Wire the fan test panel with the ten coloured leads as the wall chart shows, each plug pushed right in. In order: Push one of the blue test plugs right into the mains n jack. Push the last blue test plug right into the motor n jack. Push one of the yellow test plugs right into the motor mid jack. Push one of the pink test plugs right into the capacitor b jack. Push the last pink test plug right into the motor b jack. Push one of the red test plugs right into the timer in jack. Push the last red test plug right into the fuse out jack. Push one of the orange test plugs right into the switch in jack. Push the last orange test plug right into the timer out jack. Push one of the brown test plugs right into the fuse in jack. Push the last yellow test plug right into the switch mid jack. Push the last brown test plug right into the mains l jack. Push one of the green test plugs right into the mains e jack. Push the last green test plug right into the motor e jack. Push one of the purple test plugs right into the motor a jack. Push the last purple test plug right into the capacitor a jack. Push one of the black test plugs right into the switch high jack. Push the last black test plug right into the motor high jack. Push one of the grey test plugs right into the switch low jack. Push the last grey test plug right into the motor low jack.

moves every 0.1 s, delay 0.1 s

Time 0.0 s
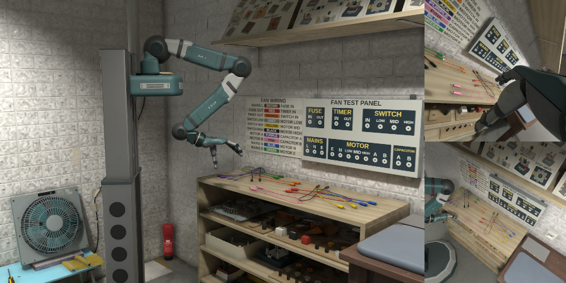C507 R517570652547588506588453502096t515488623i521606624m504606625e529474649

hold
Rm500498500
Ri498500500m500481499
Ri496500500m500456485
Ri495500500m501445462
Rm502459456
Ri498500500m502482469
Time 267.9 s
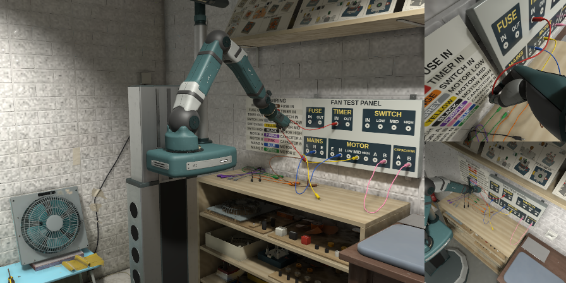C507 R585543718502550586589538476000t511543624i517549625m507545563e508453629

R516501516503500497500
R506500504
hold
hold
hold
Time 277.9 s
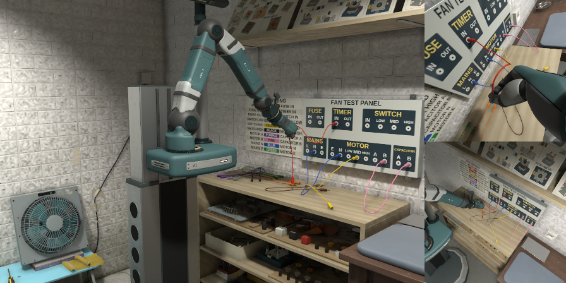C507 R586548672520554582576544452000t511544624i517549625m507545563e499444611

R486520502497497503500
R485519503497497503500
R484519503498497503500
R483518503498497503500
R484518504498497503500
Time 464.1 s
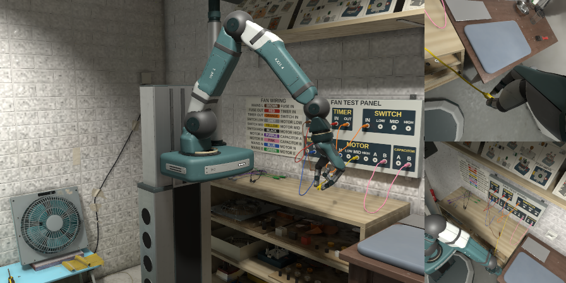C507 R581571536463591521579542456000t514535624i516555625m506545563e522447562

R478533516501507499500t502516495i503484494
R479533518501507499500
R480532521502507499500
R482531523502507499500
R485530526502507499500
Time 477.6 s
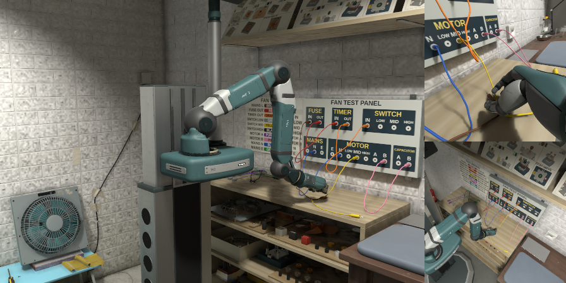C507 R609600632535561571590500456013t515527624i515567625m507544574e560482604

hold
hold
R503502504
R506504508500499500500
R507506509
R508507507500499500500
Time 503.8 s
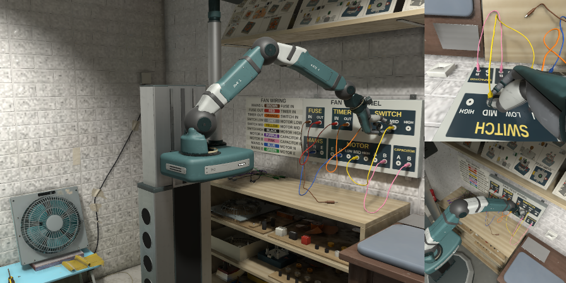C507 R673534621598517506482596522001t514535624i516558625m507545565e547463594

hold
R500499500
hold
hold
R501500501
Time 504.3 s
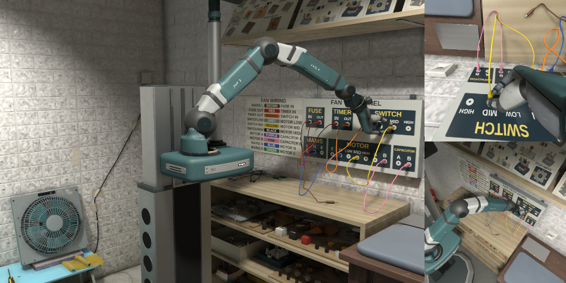C507 R673534621598517506482596522001t514535624i516558625m507545565e547463594

hold
R502499501
R502499501t501505499
Rt502506499i501493498
R502500502t502508498i501492497m500500499
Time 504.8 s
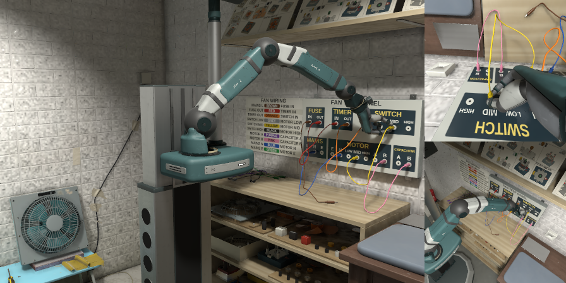C507 R673534622598517506482596522001t515535624i516558625m507545565e548463594

Rt501509498i501491497m500500498
Rt501510497i501491497
Rt501512496i502490496
hold
Rt501512496i502488496
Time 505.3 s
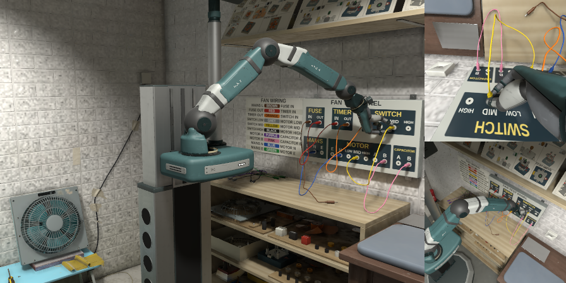C507 R673534622598517506482596523000t516536624i517557625m507545563e548464595

Rt500513495i501487495
hold
R501499501
R502499501
hold
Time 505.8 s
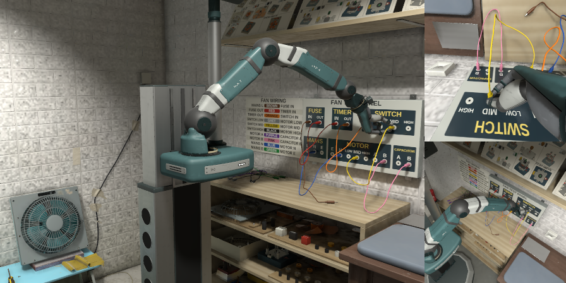C507 R673534622598517506482596523000t515536624i516557625m507545563e548464595

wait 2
R501500501
R502500502
hold
R502499502
hold
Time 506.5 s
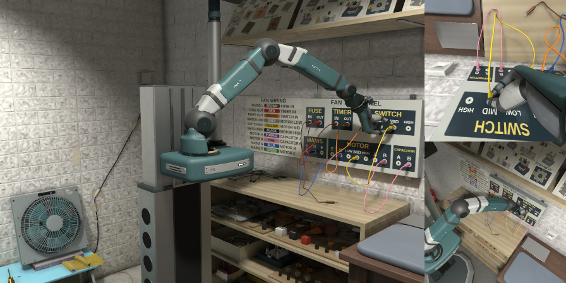C507 R674534622598517506482596523000t515536624i516557625m507545563e548464595

hold
hold
hold
R502500501
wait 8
R500500500500500500500
hold
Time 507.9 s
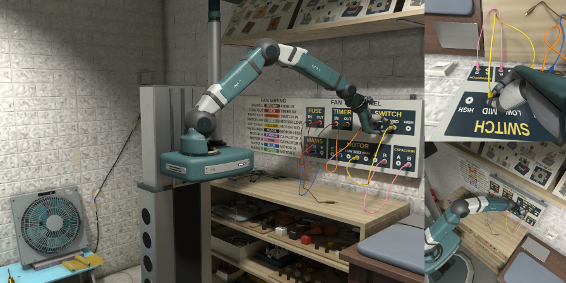C507 R674534622598517506482596523000t515536624i516557625m507545563e548464595

hold
hold
R500500500
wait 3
Rt501510497i502490496
Rt500504499i500496499
Rt500499500i500501500
Rt500497500i500503500
hold
hold
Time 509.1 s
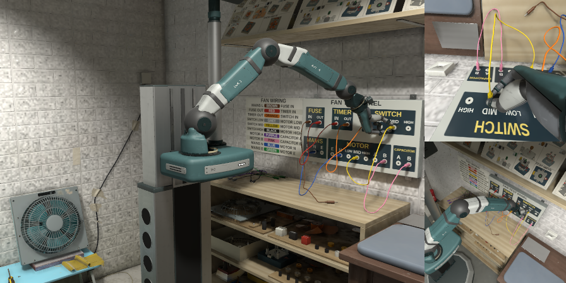C507 R674534622598517506482596523002t515534624i516559625m507545563e548464595

hold
R500501498
R500501497t500504501i500498501m499499511
R500501498
Rt500505500i500496500
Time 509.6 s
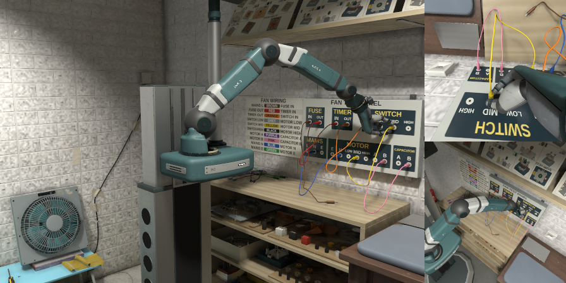C507 R674535622598517506482596522003t515533624i516560625m507544565e548464595

Rt501505498i501495498
Rt502516494i503484494m500500498
Rt503527488i505475488m500500497
Rt504530486i505471486
R501499500m500500497
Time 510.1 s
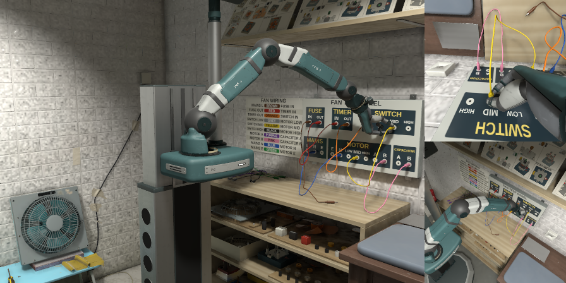C507 R674535622598517506482596522000t515537624i516558625m506544572e548464594

R502498502m500500497
R503498503m500500497
R505498505m500500497
R506498506500499500500
R507498506m500500497
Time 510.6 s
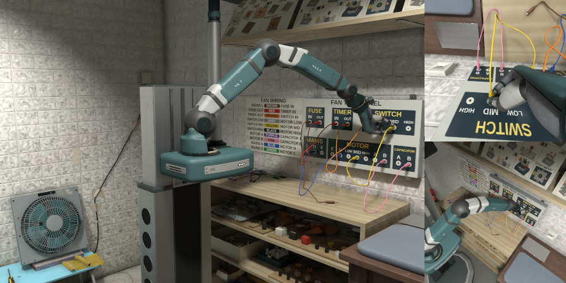C507 R675534622598518506482596523000t515538624i516558625m506544568e549465595

R508498507500499499500
R507498506m500500497
R507498506
hold
Rm500501498
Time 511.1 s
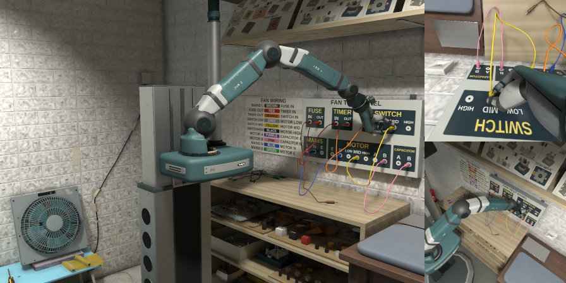C507 R676534623598518507481596522000t516538624i516558625m506544563e550466595

hold
Rt502523490i504476489m500501499
R503499501t500509497i501491497m500500501
R499500498500500499500t500499500i500501500m500499501
R499501498t500497500i500503500
R498500499t501500500i500500499
R491498500t501499500i500501500
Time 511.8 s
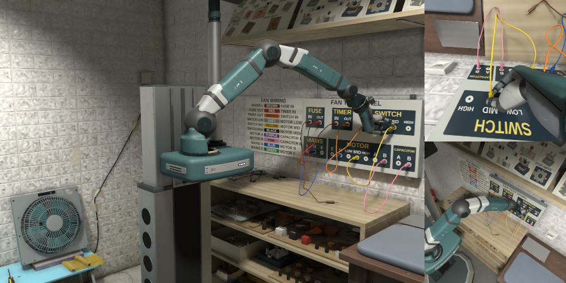C507 R675534623598517507482596522002t516535624i516561625m506544563e549465595

R483496501t500493500i499506500m500500502
R472495496501501500500t499492500m500500504
R464495489503503500500t499494500i499504500
R460496484506507500500m500499507
R461498481510511500500
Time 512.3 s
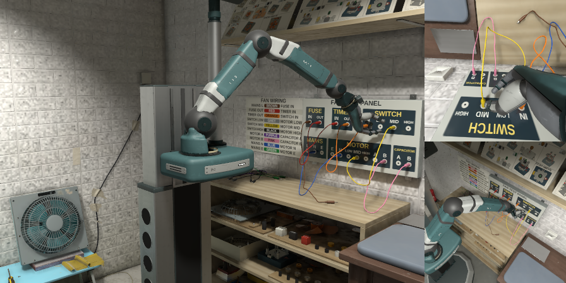C507 R662533620599516504483595526012t515528624i515566625m506544567e541457593

R465500480512513501500m500500505
R468500480512513501500m500500502
R469500481513513500500m500500502
R470500481513513500500m500500502
R472503483513513501500
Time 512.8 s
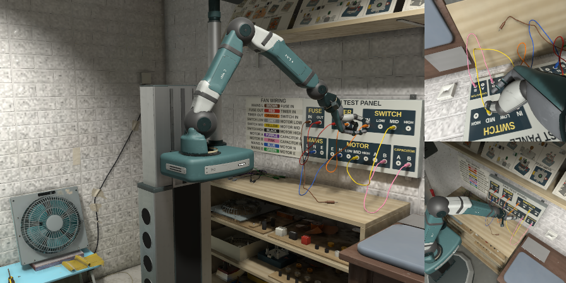C507 R643532609597518485492586550012t515528624i515566625m506543573e526447588

R474507486513512501500
R476512490513511500500
R478517494514511500500
R481523498515511501500
R484528502515510500500
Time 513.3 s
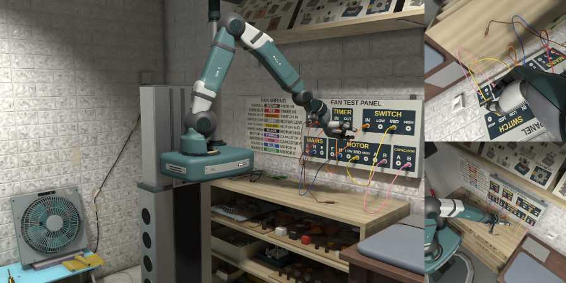C507 R629539603592524469505570571012t515528624i515566625m506543574e518444585

R485532504515509500500
R484533505515509501500
R484533506516509501500
R485533507516509501500
R486534507516509501500
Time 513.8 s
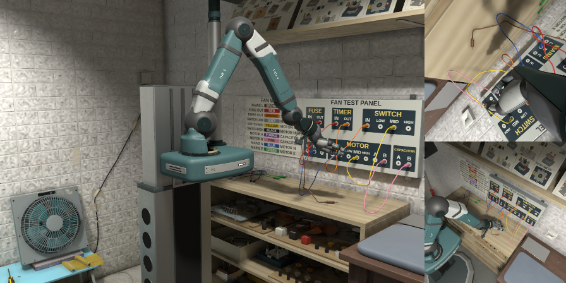C507 R621557605585535462519547586012t515528624i515566625m506543574e525447588

R486535508516508501500
R489538510516507501500
R491541512516507501500
R495544516515506501500
R499545519514505502500
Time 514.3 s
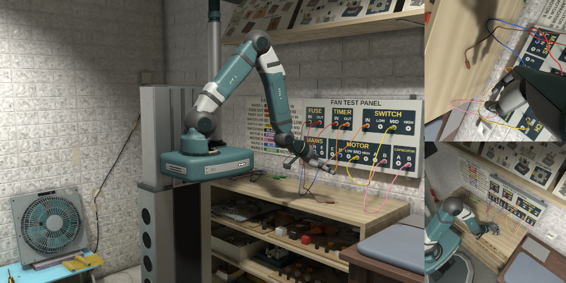C507 R614578610579549462532520593012t515528624i515566625m506543574e540457594

R500542519513504502500
R501538518511503501500
R501530514509502501500
R500521510506502501500
R499511506503501500500
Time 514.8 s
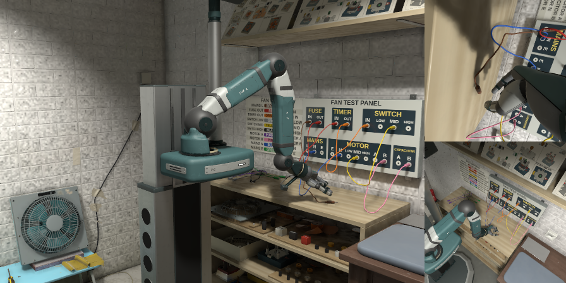C507 R615599618575558468538502593012t515528624i515566625m506543574e556476603

R499503503501500500500
hold
hold
R501509499
R503517497500501500500
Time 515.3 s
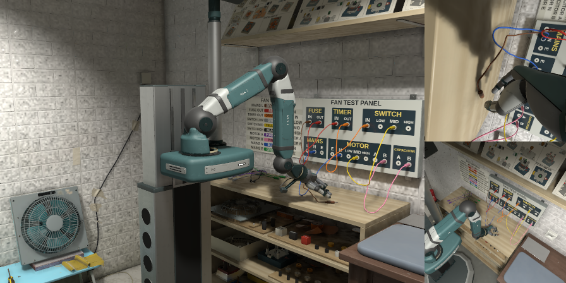C507 R615601619575559469538500593012t515528624i515566625m506543574e557478604

R502516493500502500500
R499511488500503500500
R497505484500503500500
R497501483500503500500
R499500491
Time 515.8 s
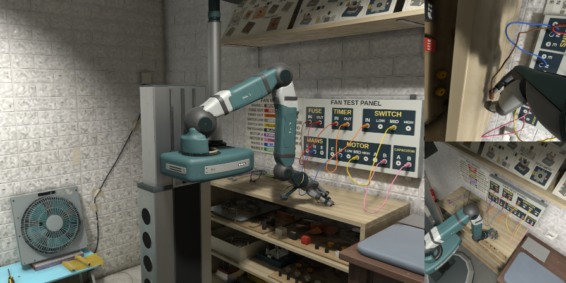C507 R615607614573559466542500591012t515528624i515566625m506543574e562484603

R501500499
R502500502
hold
hold
hold
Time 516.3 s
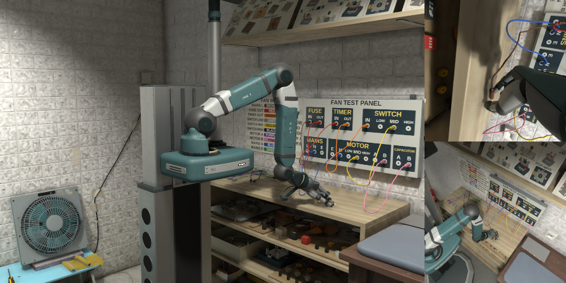C507 R615607613573559466542500591012t515528624i515566625m506543574e562484602

R495500504500499500500
R492501508500498500500
R494501506
R498501502500499500500
hold
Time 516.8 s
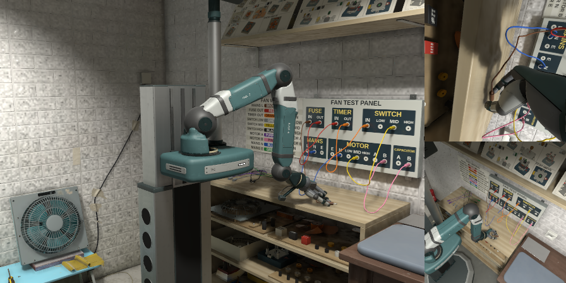C507 R613607615574559467540500591012t515528624i515566625m506543574e562485604

hold
Rt501501500i500498500
Rt500504500i500495500
hold
R500500500t501504500i501494500
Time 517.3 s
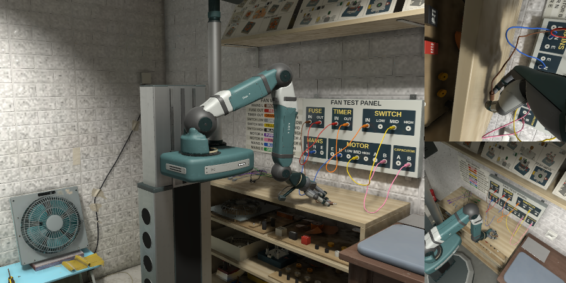C507 R613607615574559467540500592009t514529624i515565626m506543574e562485604

Rt501504500i501494500
Ri501493499
Rt500503500i501493499
Rt500503500i501493499
Rt500499500i500498500
